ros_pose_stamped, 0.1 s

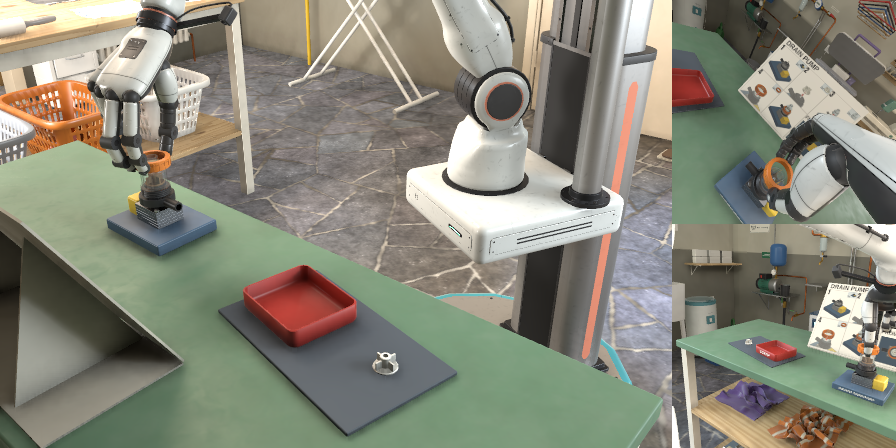R 699 2 922, 1 0 -100, 74 67 1, 50, tips 21 31 176, 34 102 178, 9 102 177, -14 61 80, -31 59 72. Camera 798 1101 1355, -31 -82 -47, -93 36 -2
pose: {position: {x: 0.6991, y: 0.0022, z: 0.9216}, orientation: {x: 0.403, y: 0.915, z: 0.002, w: 0.003}}
gripper: {position: 0.0497}
thumb: {thumb_x: 0.0212, thumb_y: 0.0309, thumb_z: 0.1764}
index: {index_x: 0.0338, index_y: 0.1019, index_z: 0.1779}
middle: {middle_x: 0.0090, middle_y: 0.1018, middle_z: 0.1773}
ring: {ring_x: -0.0140, ring_y: 0.0613, ring_z: 0.0795}
little: {little_x: -0.0309, little_y: 0.0591, little_z: 0.0722}

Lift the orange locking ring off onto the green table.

pose: {position: {x: 0.6959, y: 0.0227, z: 0.9442}, orientation: {x: 0.440, y: 0.898, z: 0.001, w: 0.002}}
gripper: {position: 0.0347}
thumb: {thumb_x: 0.0226, thumb_y: 0.0462, thumb_z: 0.1735}
index: {index_x: 0.0325, index_y: 0.0931, index_z: 0.1761}
middle: {middle_x: 0.0090, middle_y: 0.0949, middle_z: 0.1753}
ring: {ring_x: -0.0142, ring_y: 0.0616, ring_z: 0.0792}
little: {little_x: -0.0303, little_y: 0.0591, little_z: 0.0723}
